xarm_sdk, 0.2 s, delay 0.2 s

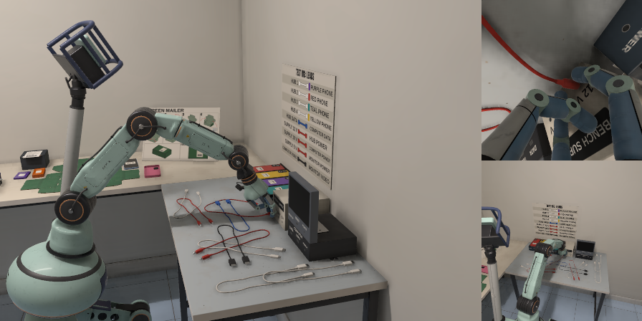R 651 -80 27, 42 0 -91, 91 1 42, 32, tips 0 28 100, 19 11 147, -19 10 147. Base. Camera 209 -1529 710, 22 93 -30, 97 -24 -2
arm.set_servo_cartesian([651.0, -79.7, 27.3, 154.9, 0.0, 90.5])
arm.set_gripper_position(192)
arm.move_thumb(0.0, 28.4, 100.4)
arm.move_index(19.2, 10.7, 146.9)
arm.move_middle(-19.3, 9.8, 146.7)
base.move(0.0, 0.0, 0.0)

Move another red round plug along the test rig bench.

arm.set_servo_cartesian([645.1, -80.4, 44.9, 154.9, -0.1, 89.8])
arm.set_gripper_position(197)
arm.move_thumb(0.0, -14.8, 131.4)
arm.move_index(27.7, 16.5, 132.7)
arm.move_middle(-28.1, 15.9, 132.6)
